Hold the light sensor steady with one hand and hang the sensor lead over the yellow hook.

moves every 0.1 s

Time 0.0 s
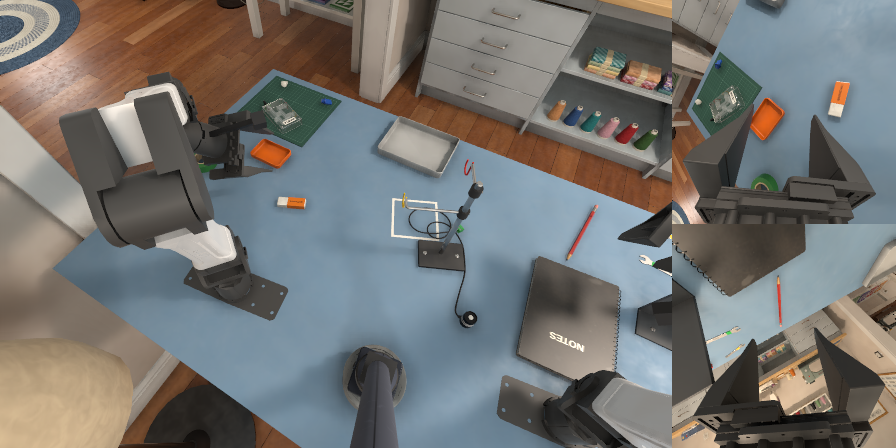C559 R622629314498581559424460551075 L465631374555572542502549413075

R500500500500500500467 L500500500500500500460
R496500498499498499500 L503500500503504503460
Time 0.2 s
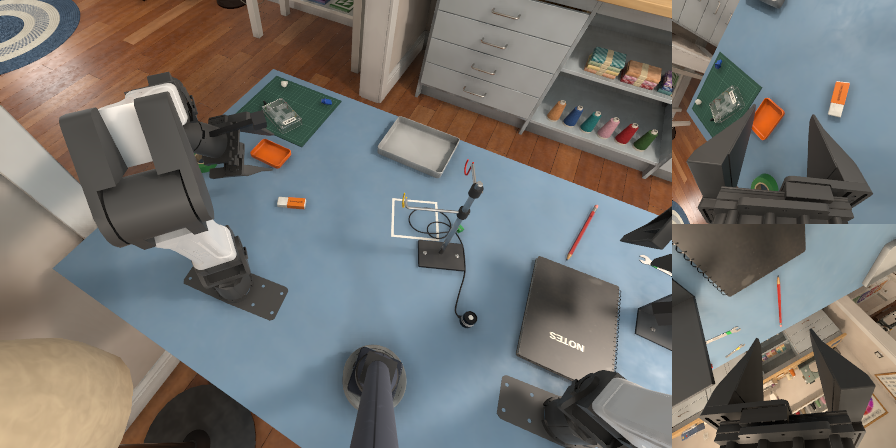C559 R622629314498581559424460551054 L466631374556572541502549413060

R489501495498496497500 L509500501507511507460
R482501491497494495500 L516502501511518511470
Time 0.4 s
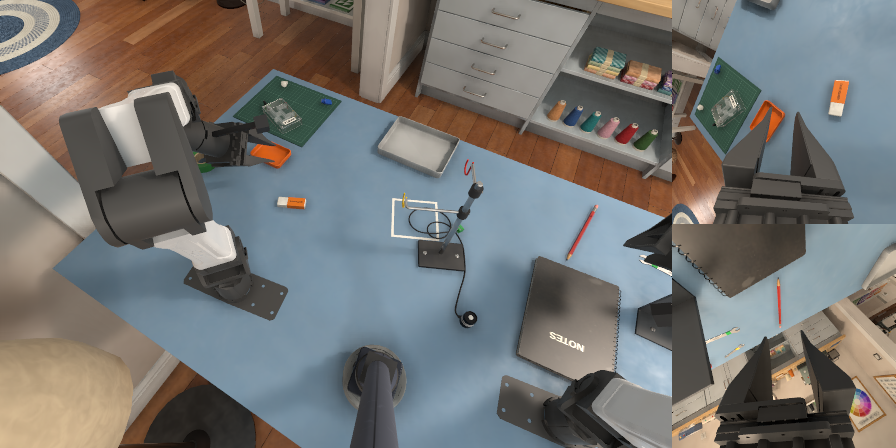C559 R621629313498581558423461550042 L467632374556573540496551414030

R477502489496492495500 L522504500513523514500
R474503487495492495500 L527506499515528515500
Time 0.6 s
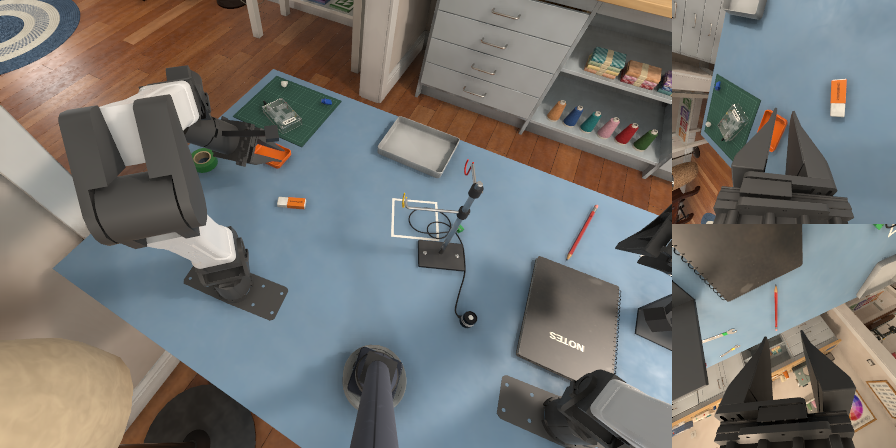C559 R616629312498582557418466546042 L472633373555575537475557421019

R472505486495491495500 L530507498516531516500
R468506484494490494500 L531507498516533515500
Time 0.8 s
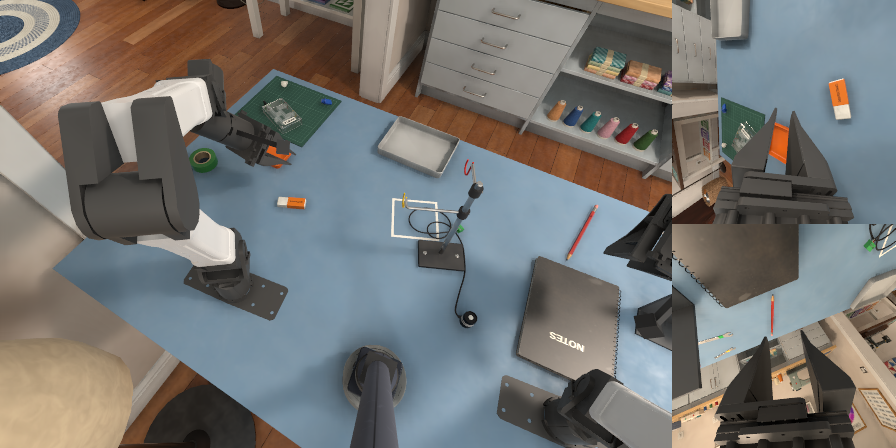C559 R611629310497584555414470542042 L478635372555577533455561434019

R466506483494490494500 L531507499516534515500
R464507483493490494500 L533507499517535514500
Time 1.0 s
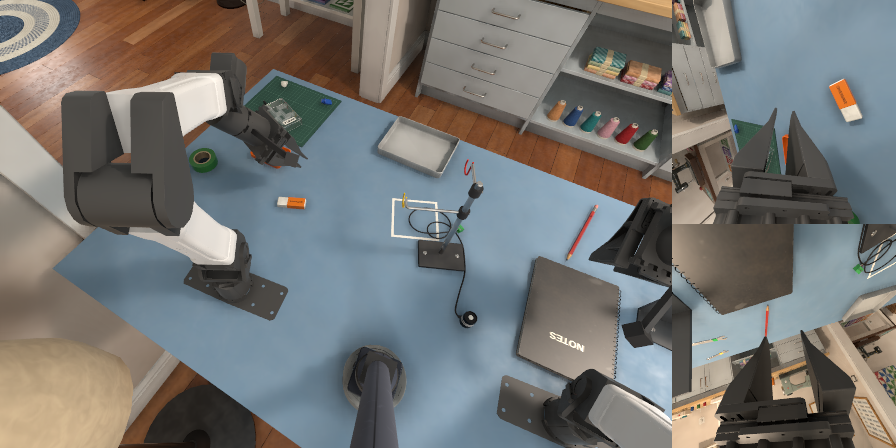C559 R605630307497585552410475536042 L484637371555579527437561452019

R465507483493490494500 L533506499518535513500
R465508483493489494500 L533506498517535511500
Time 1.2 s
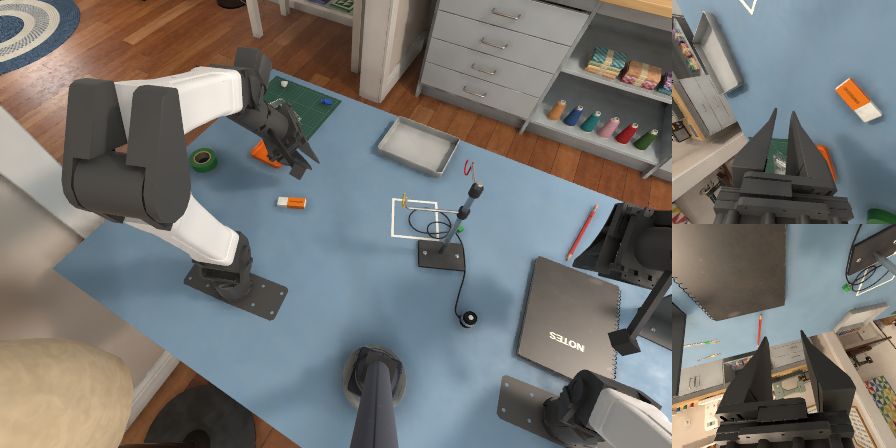C559 R599631305497587549407480530042 L490638370555580523424560475019

R465508482493488494500 L533506498517535511500
R465509481493488494500 L534507498517536510500
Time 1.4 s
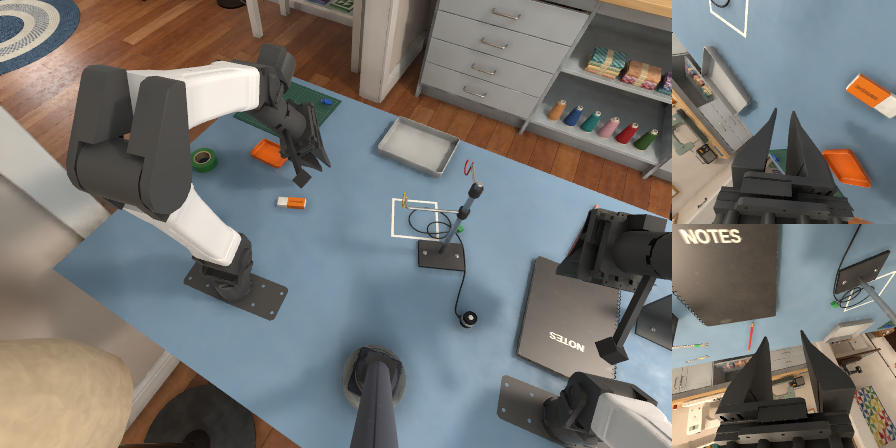C559 R592632302496589546404484523042 L496639368554582519417556498019

R464510481492488494500 L535506497518537509500
R464512481492488494500 L535506497517537507500
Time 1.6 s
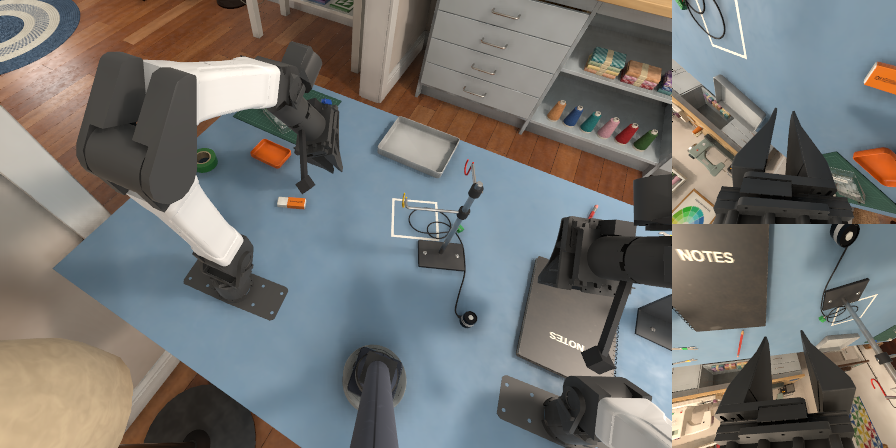C559 R585633300496591542402489515042 L502641367554583515417550524019

R466514482491488494500 L534506496517537506500
R467514482491488494500 L534507497516537505500
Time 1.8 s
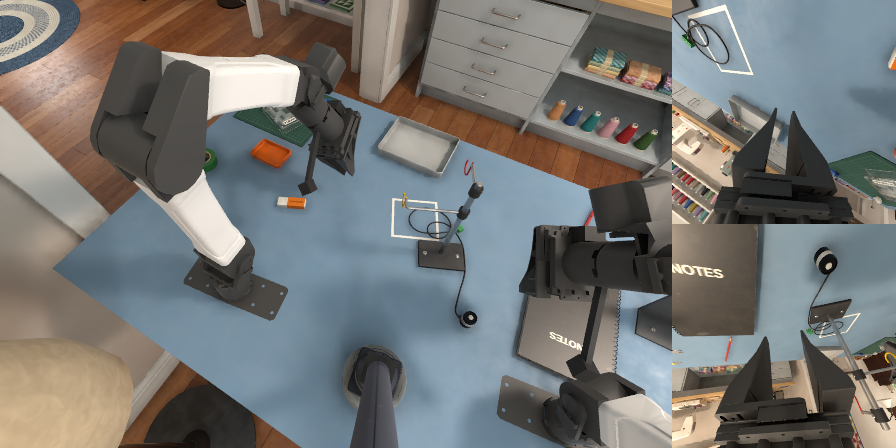C559 R579635297495592538400492506042 L508642366554584510424544547019

R469512484492488494500 L535508497516537505500
R470511486493489495500 L535508496516538504500
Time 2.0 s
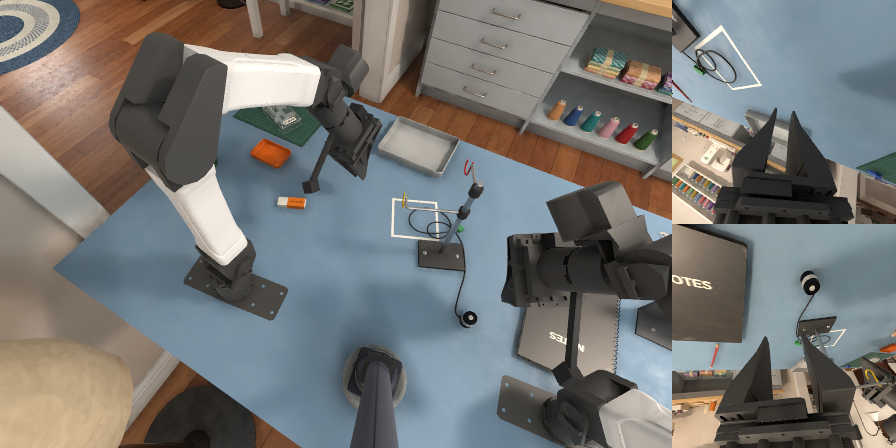C559 R573637295495594534400496498042 L514644365553585505436536568019

R472510489495490496500 L534508495515538503500
R475509491496491497500 L533507494515537502500
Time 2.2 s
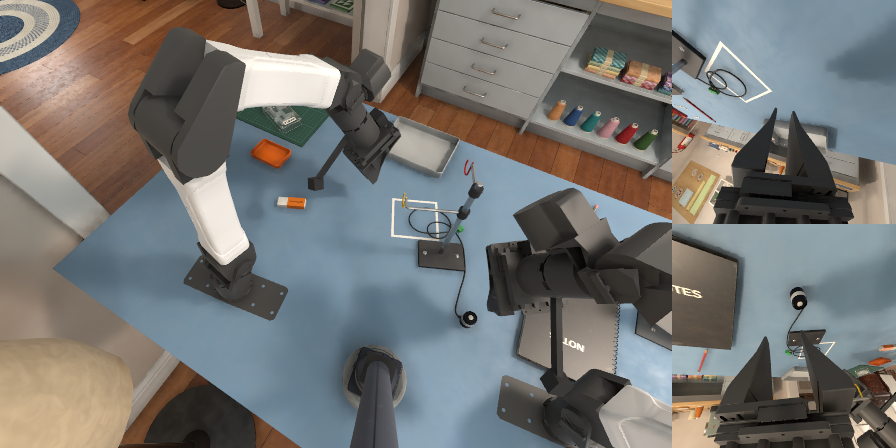C559 R568639292495595530400498491042 L520645363553585500455528585019

R477508492497492497500 L534508493515538500500
R481507493498493498500 L533508492514537499500
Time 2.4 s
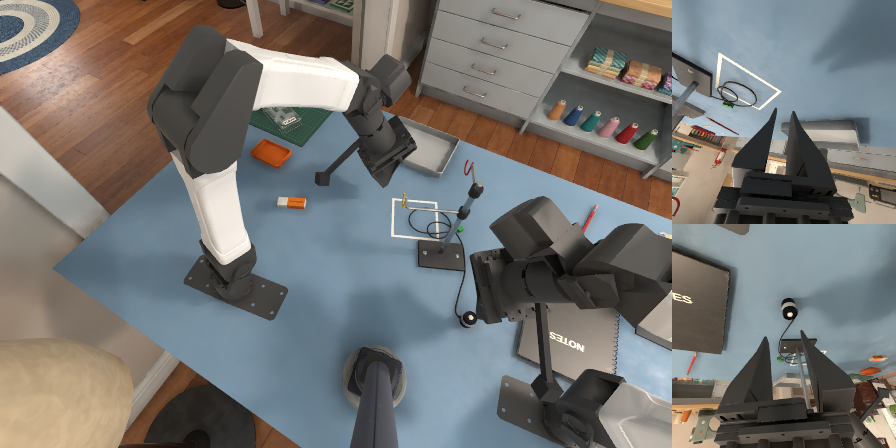C559 R564641290496596527401500486042 L525646362552585496476520595019

R482506495499494499500 L533508493513536498500
R484504498500495499500 L531506494511532498500
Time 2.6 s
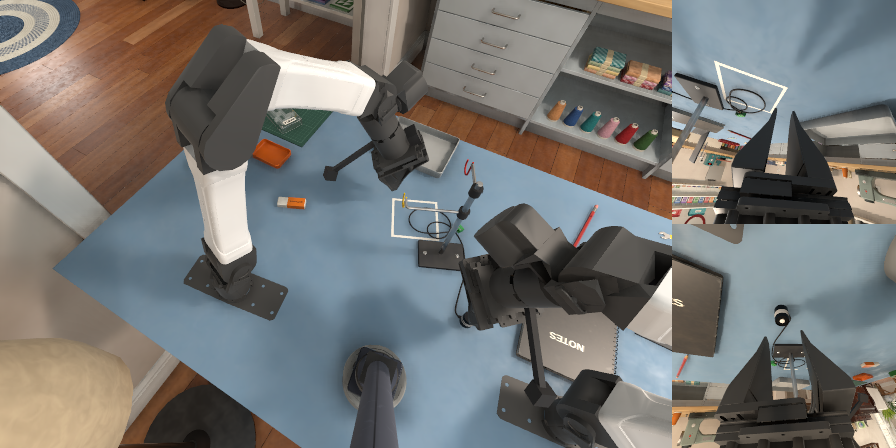C559 R561642289495597526402500482042 L531648361552585491498511599019

R486503500500496499500 L526504494509528498500
R489501501 L521504495508523498500
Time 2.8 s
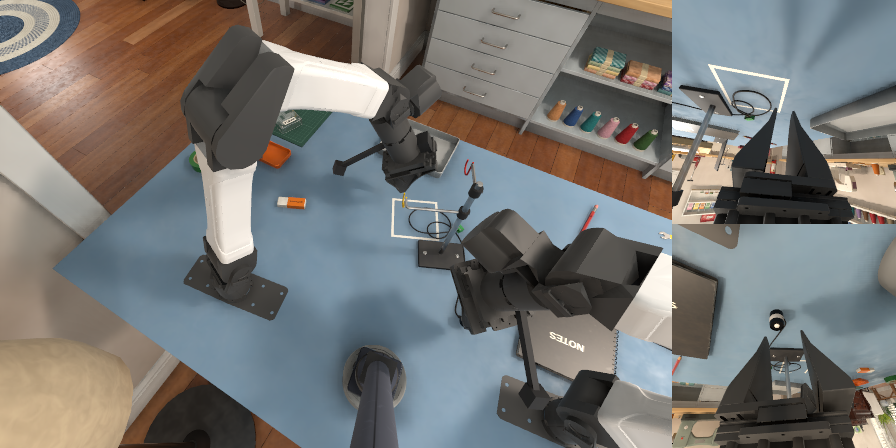C559 R560643288496597524402501479042 L535648360551585488515505599019

L516503495506518498500
L511503496503512499500
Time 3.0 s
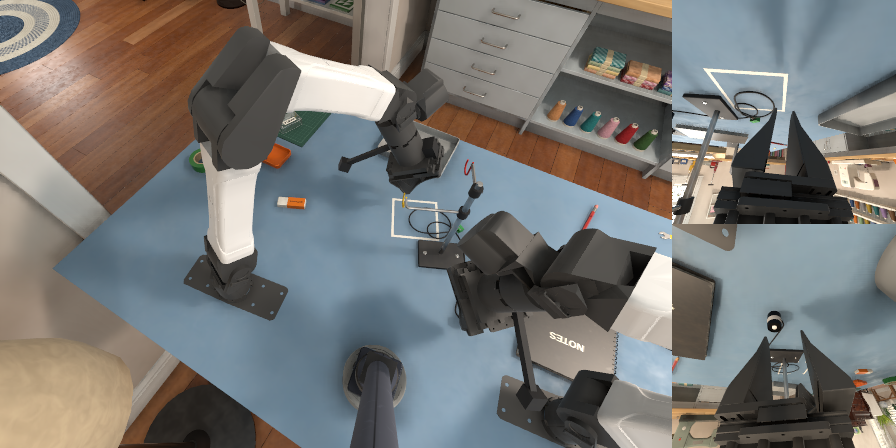C559 R559643288496597524402501479042 L538649360551585486525501597019

R496497505502500501500
hold
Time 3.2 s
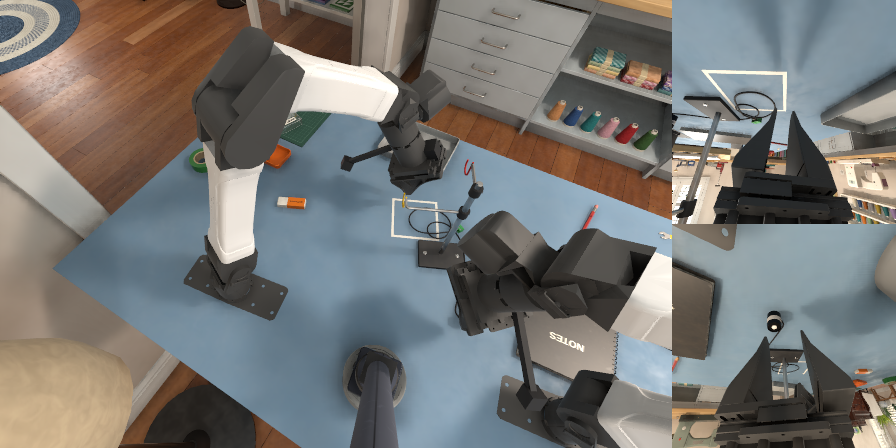C559 R559643288496597524402501479042 L538649360551585485527500596019

hold
R498498504 L504501498
R505499502500500501500 L510503496497501499500
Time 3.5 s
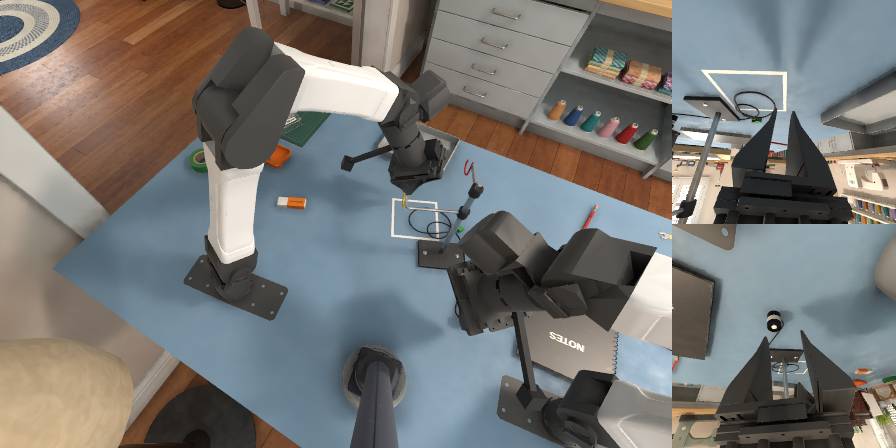C559 R559643288496597524402501479042 L538649359551585485527501596019

R513501500499500500500 L516506494495500498500
R514508504498501500500 L519508492494500498500
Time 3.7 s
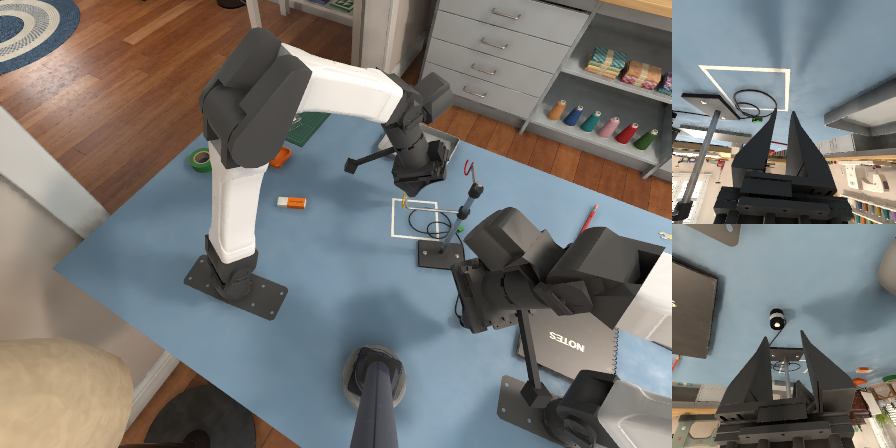C559 R561643289495597524402500479042 L541651358551584482527504596019

R511516507497502499500 L520510491495500498500
R506522508497502499500 L520510492
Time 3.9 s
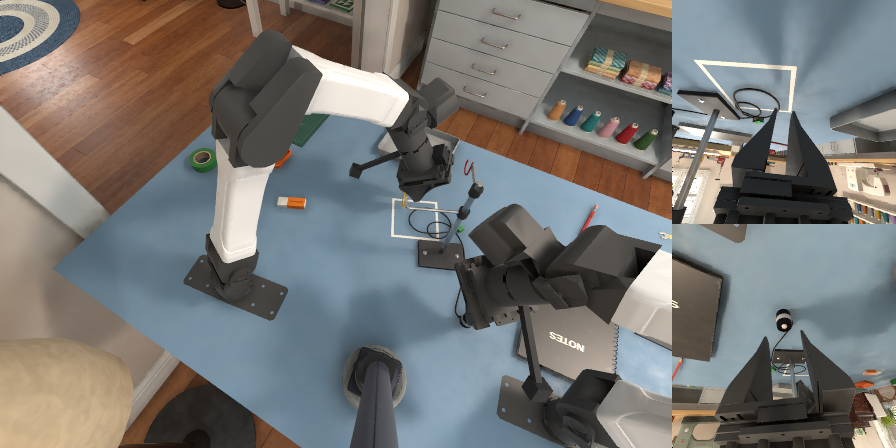C559 R563646291496597523402501481042 L544653357552583480527506596019

R502524506497501499500 L519510493499499499500
R498523504 L515510495
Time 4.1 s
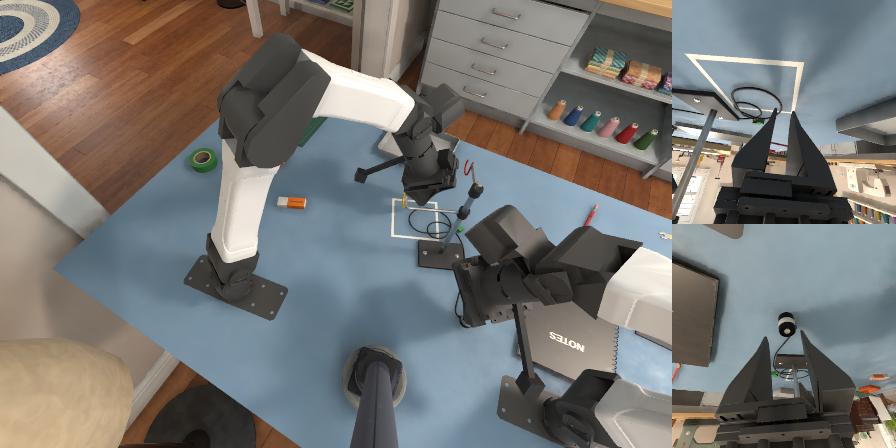C559 R563650292497598521402501482042 L546654355552583480526507596019

R496520503498501500500 L512510496
R496517502 L507511497500500500500
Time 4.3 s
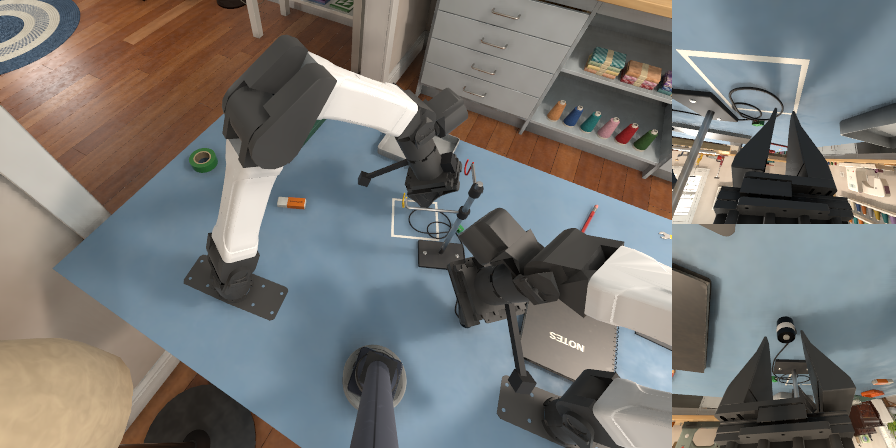C559 R562653292498598521402501482042 L548656355552583480526507596019

R497514500 L502512497500500501500
L500513498
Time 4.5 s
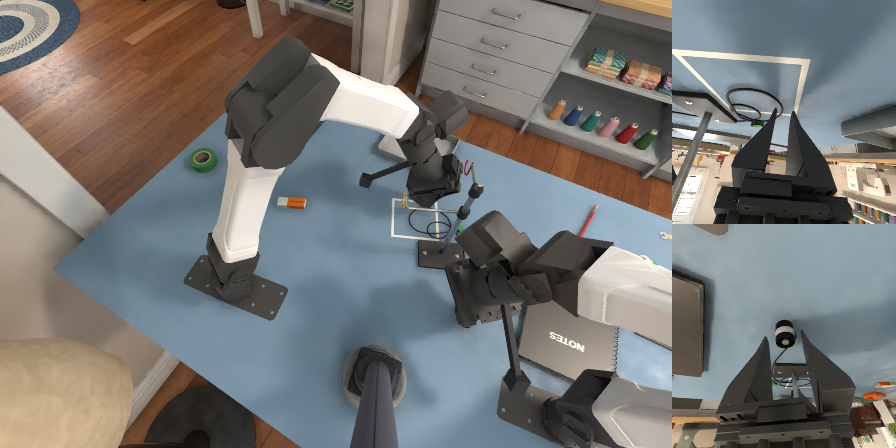C559 R562655293498598521402502482042 L548657355553583480526506596019

L498513498
hold
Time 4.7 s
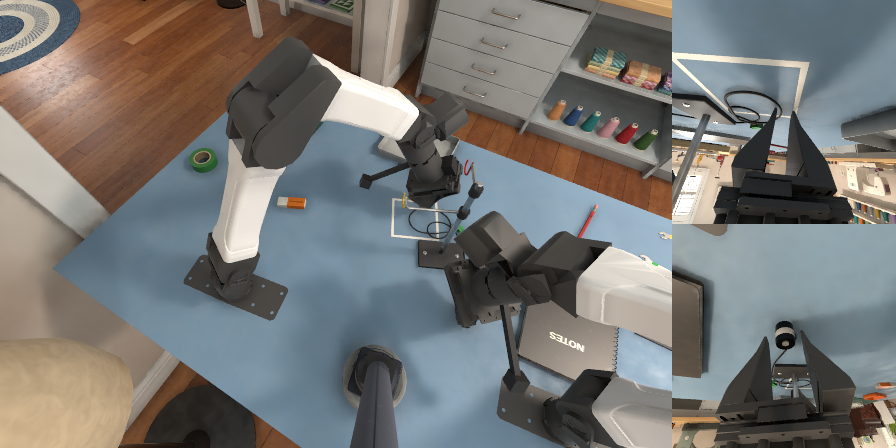C559 R562655293498598521402501482042 L548657355553583480526506596019

hold
R498503498499501500479 L498510497499500502481
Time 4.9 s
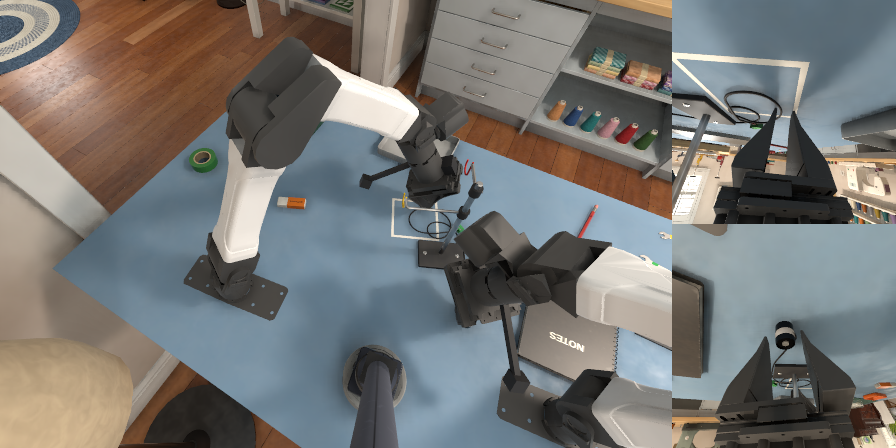C559 R562655293498598521402502482040 L548657355553583480526506596017

hold
R499503499 L498510499
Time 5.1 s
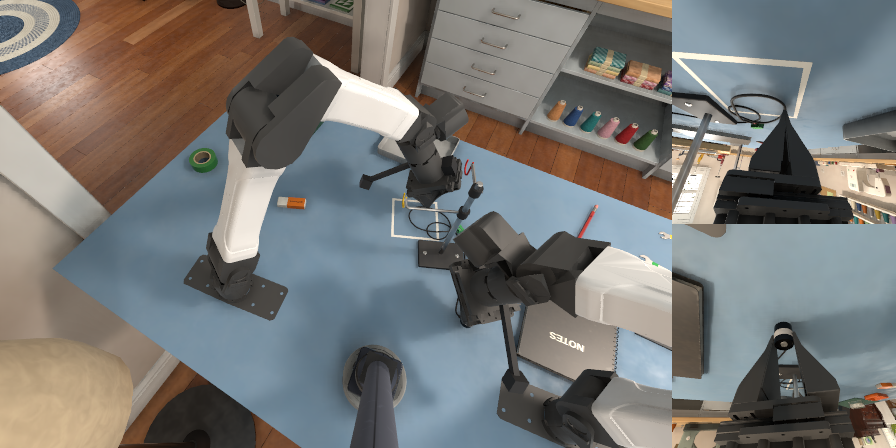C559 R562655293498598521402502483023 L548657354553582480526507596000

R499503499499500501500
hold
R499503499
R500503499500499500500 L497508500
L496499504501500501500
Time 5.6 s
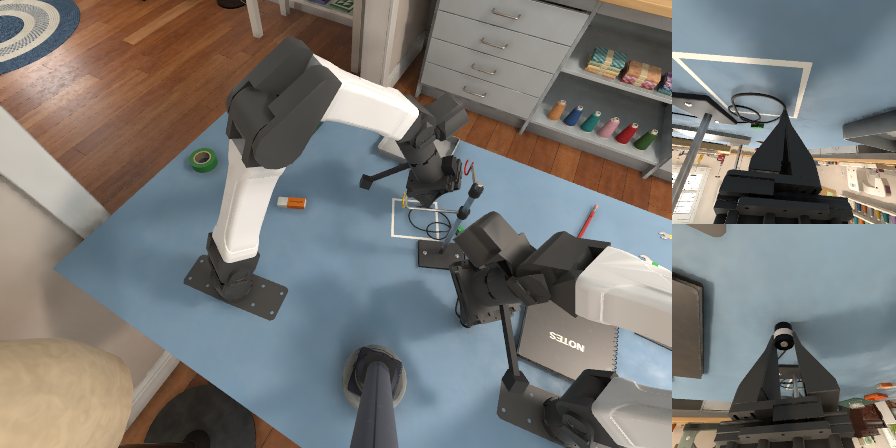C559 R562655293498598521402502483023 L548657355553582480526507596000

L494488506501500500500
L489483507501501500500
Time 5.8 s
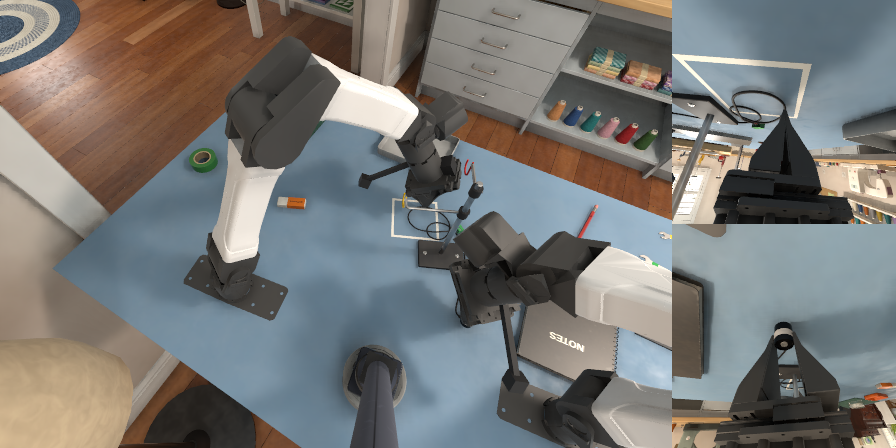C559 R562655293498598521402502483023 L547657355553583480527507596000

L484478508
L481472510
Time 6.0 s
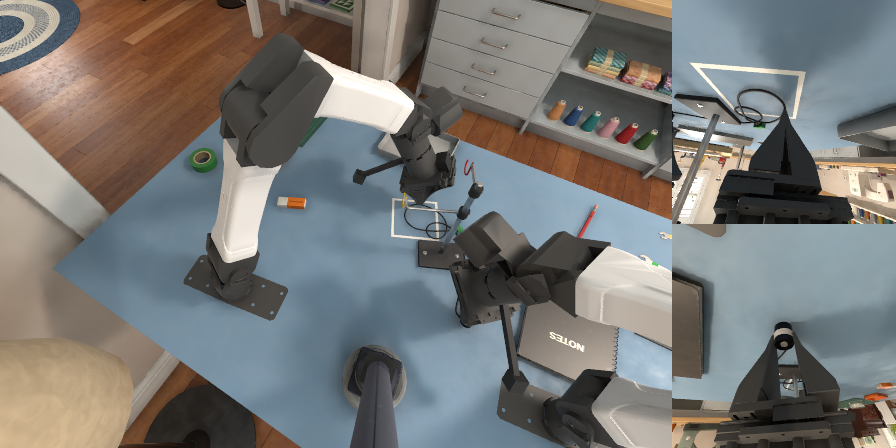C559 R562655293498598521402502483023 L543654356551583479527508596000

L479469510
L476474508
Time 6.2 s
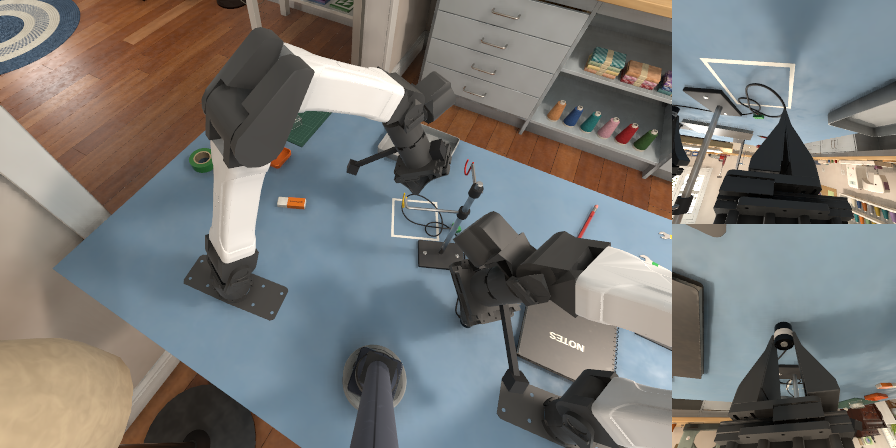C559 R562655293498598521402502483023 L540648359553583481527505596000

L474482504499500499500
L480491501
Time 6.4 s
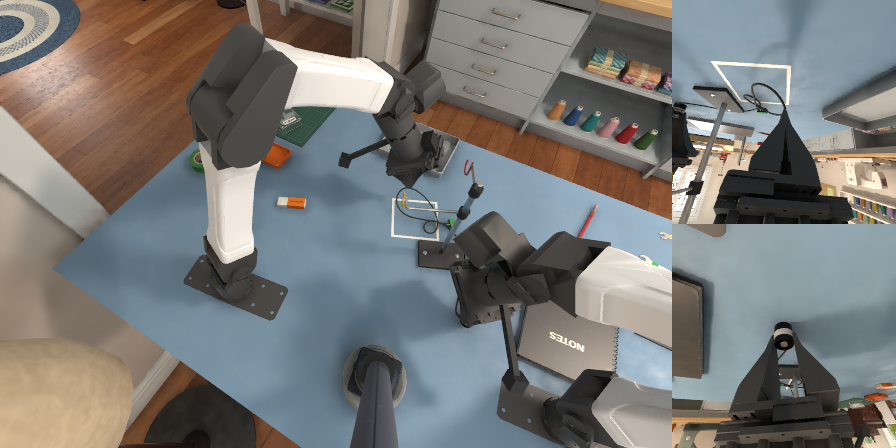C559 R562655293498598521402502483023 L536646360553582481527505596000

hold
hold
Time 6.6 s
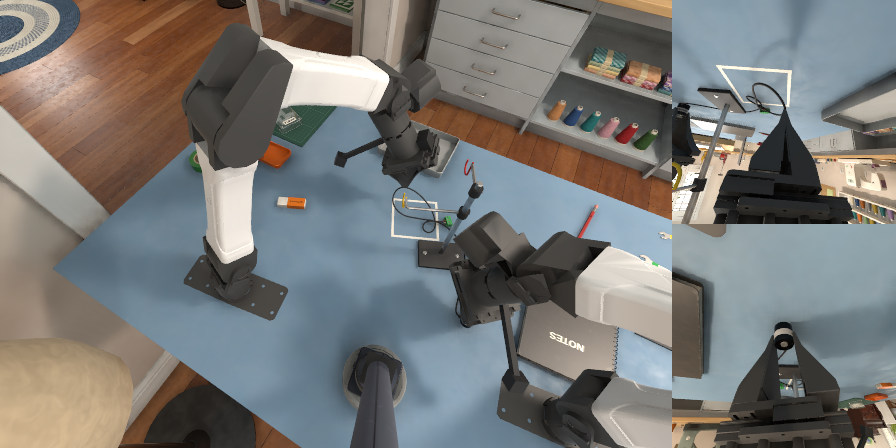C559 R562655293498598521402502483023 L535645360553582480527506596000

hold
hold
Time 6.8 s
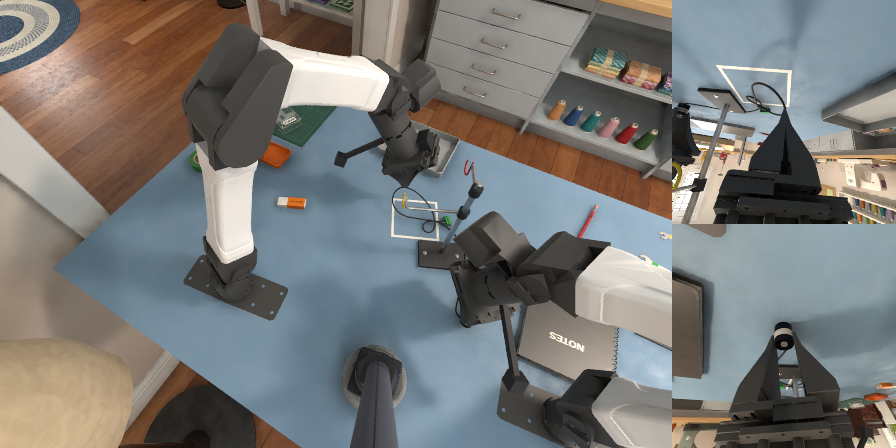C559 R562655293498598521402502483023 L535645360553582480526506596000

hold
hold
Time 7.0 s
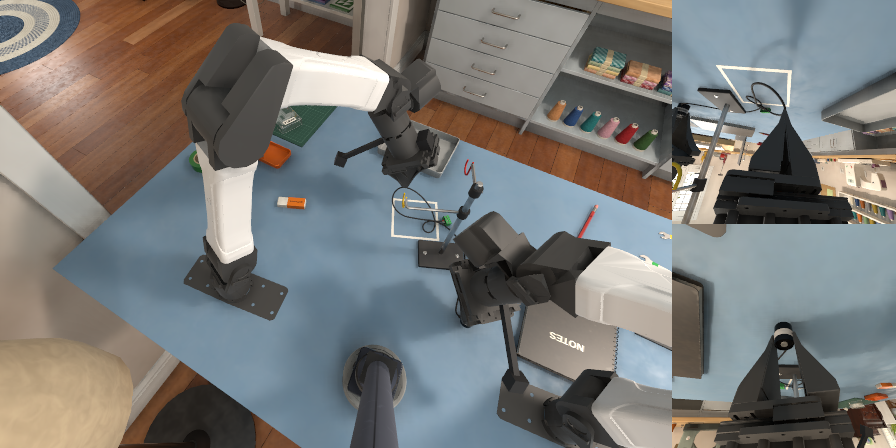C559 R562655293498598521402502483023 L535645360553582480526506596000

hold
hold
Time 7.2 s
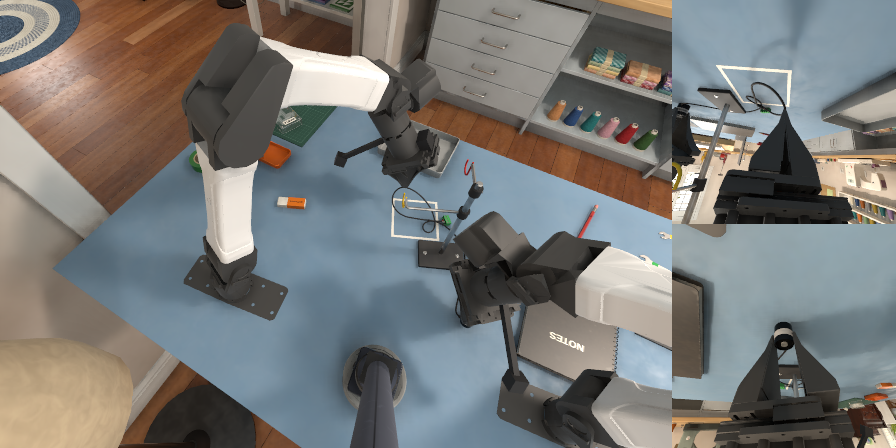C559 R562655293498598521402502483023 L535645360553582480526506596000

hold
hold
